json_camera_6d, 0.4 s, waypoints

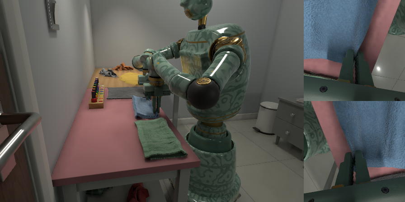R -17 -20 1011, -1 95 31, -98 5 -20, 6. L 19 41 832, -2 95 32, 98 -5 20, 5. Base. Camera 1132, 2 -95 -32
{"right": {"position": [-0.017, -0.020, 1.011], "rotation": [0.201, 0.309, -0.930, -0.979, 0.051, -0.195], "gripper": 0.006}, "left": {"position": [0.019, 0.041, 0.832], "rotation": [-0.211, -0.313, 0.926, 0.977, -0.053, 0.204], "gripper": 0.005}, "base": [0.000, 0.000, 0.000]}

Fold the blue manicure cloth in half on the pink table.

{"right": {"position": [-0.014, -0.020, 1.012], "rotation": [0.201, 0.310, -0.929, -0.979, 0.052, -0.195], "gripper": 0.022}, "left": {"position": [0.022, 0.040, 0.832], "rotation": [-0.211, -0.312, 0.926, 0.977, -0.055, 0.204], "gripper": 0.022}, "base": [0.000, 0.000, 0.000]}
